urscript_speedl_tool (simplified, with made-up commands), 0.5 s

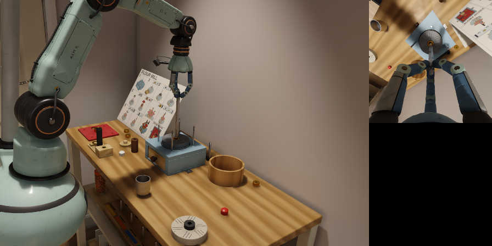R -5 353 1219, -2 100 -1, 60 2 80, 7, tips 0 -10 146, 11 6 146, -10 6 146. Base. Camera 641, 2 36 93, 100 -5 0

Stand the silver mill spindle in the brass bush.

speedl(in_tool([-0.001, 0.000, 0.024, 0.02, 0.01, -0.06]), a=5)
rq_move(255)
set_thumb([0.000, 0.000, 0.000])
set_index([0.000, 0.000, 0.000])
set_middle([0.000, 0.000, 0.000])
set_base([0.000, 0.000, 0.000])
